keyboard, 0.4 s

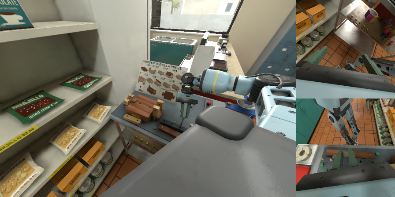R 200 432 346, -17 64 -75, -97 0 22, 16. L -251 643 -87, 21 67 71, 97 -20 -10, 110. Base. Head -34 41. Camera 1421, 0 66 75, 100 0 0

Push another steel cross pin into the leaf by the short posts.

R> a54 r26 s2 i9 e1 l4 x16
